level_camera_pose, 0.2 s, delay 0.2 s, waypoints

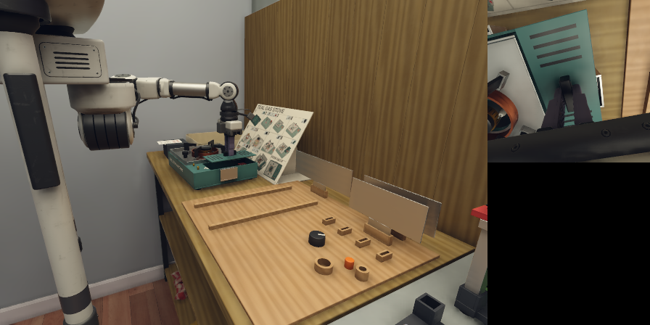R -52 253 971, 0 100 -1, 51 -1 -86, 13. Base. Camera 1217, 0 29 96, 100 -1 0
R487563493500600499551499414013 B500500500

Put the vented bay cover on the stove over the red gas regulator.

R487567493499600499551500414000
